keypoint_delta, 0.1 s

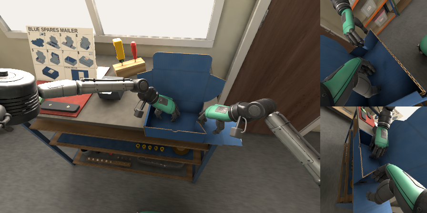R 191 495 331, 0 100 4, -74 -3 67, 42, tips 15 18 124, 21 75 125, 4 75 125, -12 76 122, -27 78 109. L 21 527 405, 2 99 14, -99 0 13, 42, tips 15 -18 125, 21 -75 125, 4 -75 125, -13 -76 122, -27 -78 109. Base. Head 8 41. Camera 1306, -1 74 67, 100 2 0

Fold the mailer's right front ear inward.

R485496506503499502498502480t500500500i500501500m500499500r500500500l500500500 L499514499489498501498502500t500500500i501497501l500500500 B500500500 E500499
